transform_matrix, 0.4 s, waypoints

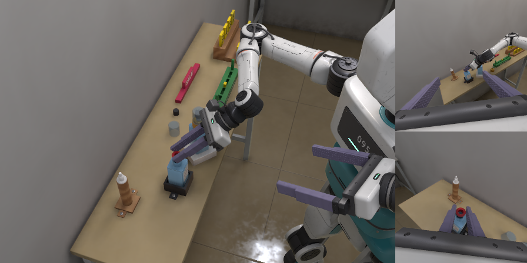R 545 -252 159, 78 -8 -62, -11 -99 0, 29. L 356 64 411, 52 -76 -39, -85 -52 -11, 128. Camera 701 483 1088, -19 -64 -75, -95 30 -1
right matrix: 0.616 -0.107 0.780 0.545 -0.068 -0.994 -0.082 -0.252 0.785 -0.003 -0.620 0.159; gripper: 0.029
left matrix: 0.115 -0.848 0.517 0.356 -0.388 -0.518 -0.763 0.064 0.915 -0.113 -0.388 0.411; gripper: 0.128

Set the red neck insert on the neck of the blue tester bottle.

right matrix: 0.625 -0.109 0.773 0.545 -0.072 -0.994 -0.083 -0.251 0.778 -0.004 -0.629 0.154; gripper: 0.026
left matrix: 0.116 -0.847 0.519 0.356 -0.388 -0.519 -0.762 0.064 0.915 -0.113 -0.388 0.411
